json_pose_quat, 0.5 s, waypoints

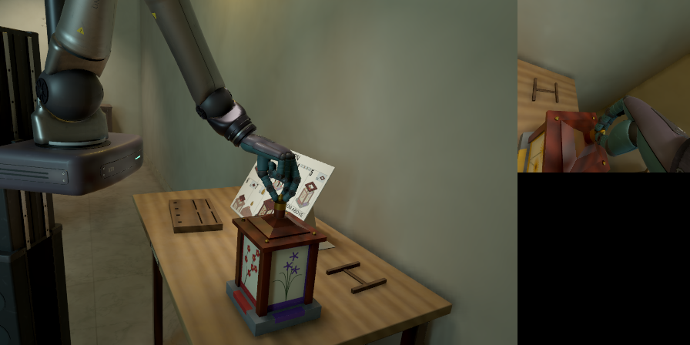R 498 25 1066, 21 -16 -96, 97 -7 22, 4, tips 15 35 124, 23 50 124, 8 58 127, -10 43 56, -22 42 51. Base. Camera 507 -671 1294, -8 96 -26, 99 10 7
{"arm": {"position": [0.498, 0.025, 1.066], "rotation": [0.131, 0.732, 0.668, 0.023], "gripper": 0.004, "thumb": [0.015, 0.035, 0.124], "index": [0.023, 0.050, 0.124], "middle": [0.008, 0.058, 0.127], "ring": [-0.010, 0.043, 0.056], "little": [-0.022, 0.042, 0.051]}, "base": [0.000, 0.000, 0.000]}

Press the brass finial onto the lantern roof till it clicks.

{"arm": {"position": [0.498, 0.025, 1.064], "rotation": [0.133, 0.733, 0.667, 0.022], "gripper": 0.000, "thumb": [0.015, 0.041, 0.122], "index": [0.022, 0.048, 0.123], "middle": [0.007, 0.054, 0.125], "ring": [-0.011, 0.043, 0.056], "little": [-0.021, 0.041, 0.052]}, "base": [-0.001, 0.000, 0.000]}
